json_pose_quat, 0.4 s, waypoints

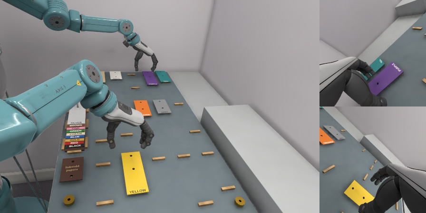R 482 -166 102, 0 1 -100, 100 0 0, 65, tips 15 7 124, 21 87 126, 4 87 125. L 641 407 72, 0 0 -100, -100 0 0, 65, tips 15 -7 124, 22 -86 126, 4 -87 126. Base. Camera 413 -629 512, 26 81 -52, 97 -24 10
{"right": {"position": [0.482, -0.166, 0.102], "rotation": [0.003, -0.708, -0.706, -0.002], "gripper": 0.065, "thumb": [0.015, 0.007, 0.124], "index": [0.021, 0.087, 0.126], "middle": [0.004, 0.087, 0.125]}, "left": {"position": [0.641, 0.407, 0.072], "rotation": [0.000, -0.708, 0.707, 0.000], "gripper": 0.065, "thumb": [0.015, -0.007, 0.124], "index": [0.022, -0.086, 0.126], "middle": [0.004, -0.087, 0.126]}, "base": [0.000, 0.000, 0.000]}

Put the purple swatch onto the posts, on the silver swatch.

{"right": {"position": [0.497, -0.195, 0.104], "rotation": [0.000, -0.708, -0.706, 0.001], "gripper": 0.066}}
